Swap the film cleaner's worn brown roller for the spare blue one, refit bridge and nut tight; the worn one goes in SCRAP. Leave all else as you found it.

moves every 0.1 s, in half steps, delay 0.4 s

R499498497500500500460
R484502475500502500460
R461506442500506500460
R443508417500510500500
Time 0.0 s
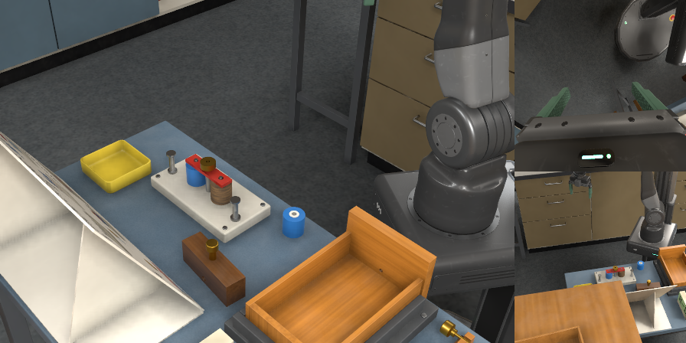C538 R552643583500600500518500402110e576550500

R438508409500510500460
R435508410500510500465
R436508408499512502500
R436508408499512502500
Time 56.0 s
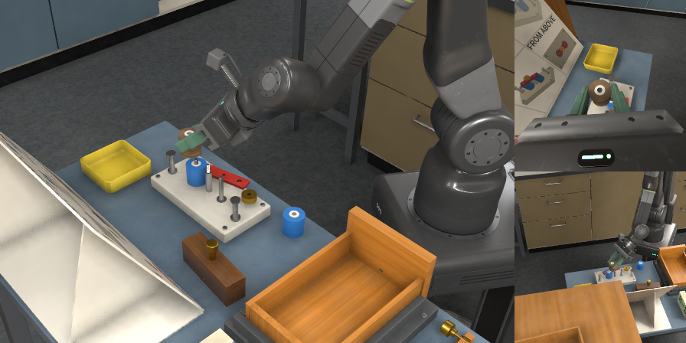C538 R463666483433566533545500589037e551553474

R412530545499516502500
R423548540499514502500
R452562526502508501500
R480564512502504501500
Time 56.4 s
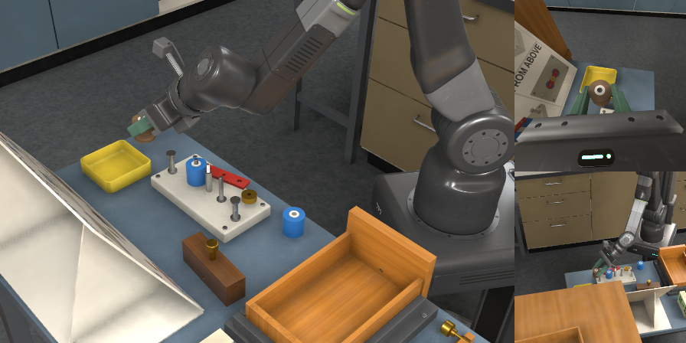C538 R442666494437566541555499584037e535560475

R498540504
R502514501
hold
hold
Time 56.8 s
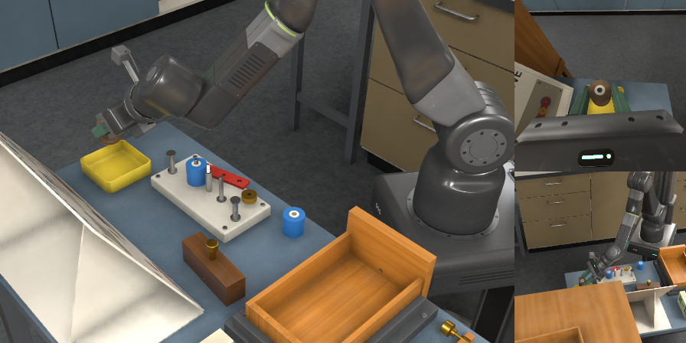C538 R428677501441566546561499579037e520571477

R502516501
R504534502
R504542502
R503538499
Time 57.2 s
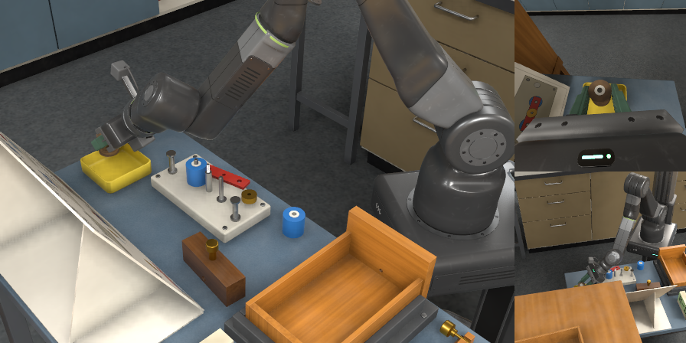C538 R428681502441566547562500579037e519572477

R503526499
R503516499
R503506499
R503502499
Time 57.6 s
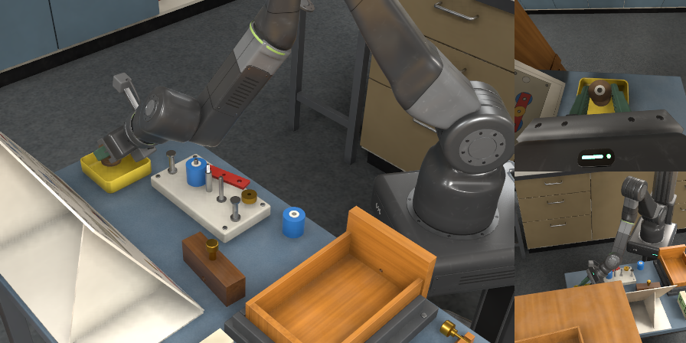C538 R428689502441566547562500579037e514576478

hold
hold
hold
hold
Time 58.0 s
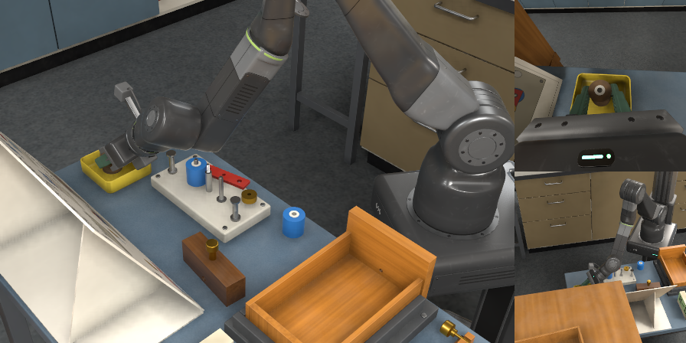C538 R428691502441566547562500579037e513577479

hold
hold
hold
R503498499500500500511
hold
hold
hold
R502498501
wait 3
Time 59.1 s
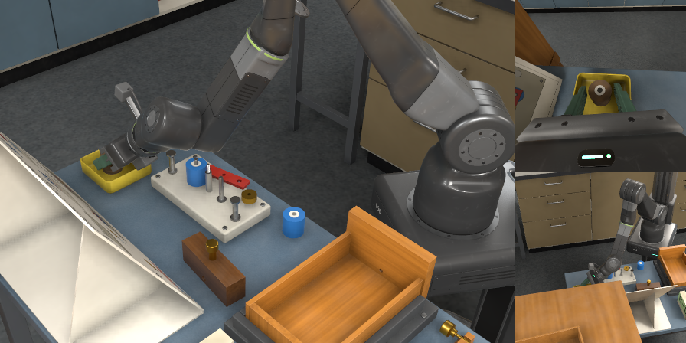C538 R428691502441566547562500579048e513577479

R503468499
R505434498
R518410492498500499500
R535406482497498496500
R562426470495496493500
R587456458494494490500
R599482452494494490500
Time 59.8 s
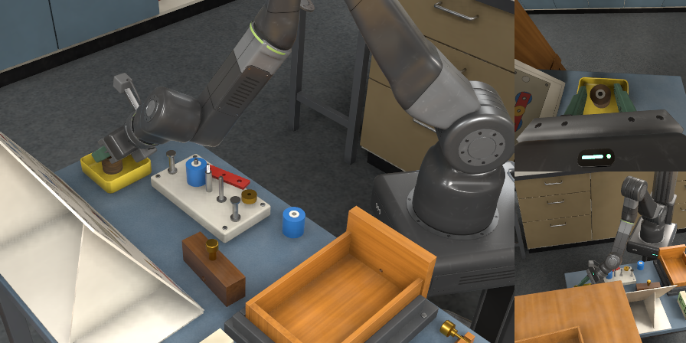C538 R429683502441566547562500579048e521570477

R605496450493494487500
R607504449493494487500
R607504449493494487500
R607504449492494486500
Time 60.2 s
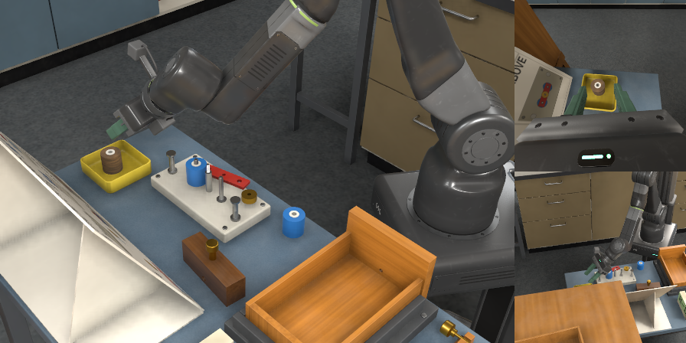C538 R443669495443571542559500581048e538559473

R607502449492494486500
R607504449492494486500
R607504449492494486500
R607504449492492486500
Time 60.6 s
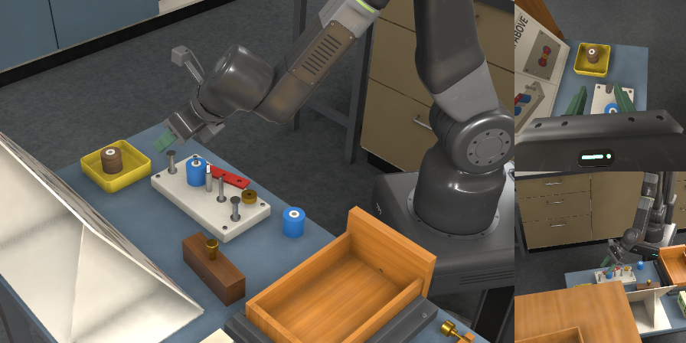C538 R465669484447577535555499584048e554553470

R607506449493492487500
R606512451493494487500
R601520453493494487500
R577534462494496490500
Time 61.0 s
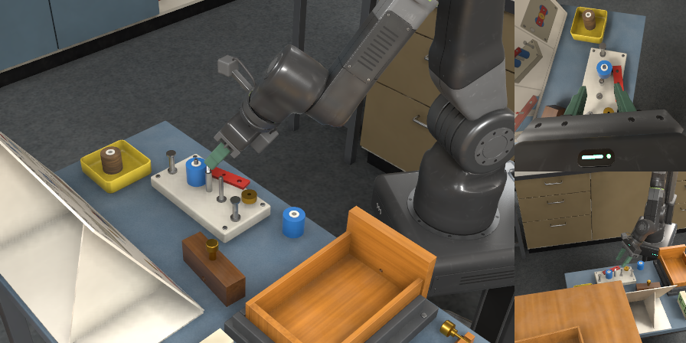C538 R488670473453584528550499586048e571548469

R549544477495498493500
R523534487
hold
R502504501
